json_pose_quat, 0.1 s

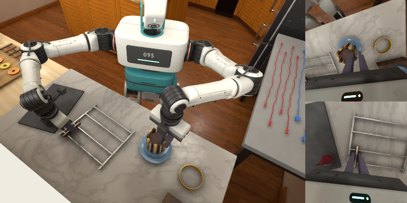R 456 -287 907, -19 10 -98, 46 89 0, 14. L 490 126 990, -1 0 -100, 52 85 0, 17. Base. Camera 812 98 1618, -63 -6 -77, -15 99 5
{"right": {"position": [0.456, -0.287, 0.907], "rotation": [0.103, -0.237, -0.966, -0.025], "gripper": 0.014}, "left": {"position": [0.490, 0.126, 0.990], "rotation": [0.002, -0.271, -0.963, 0.001], "gripper": 0.017}, "base": [0.000, 0.000, 0.000]}

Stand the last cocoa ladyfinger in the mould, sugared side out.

{"right": {"position": [0.457, -0.286, 0.936], "rotation": [0.102, -0.256, -0.961, -0.028], "gripper": 0.010}, "left": {"position": [0.489, 0.125, 1.011], "rotation": [0.001, -0.256, -0.967, 0.004]}}
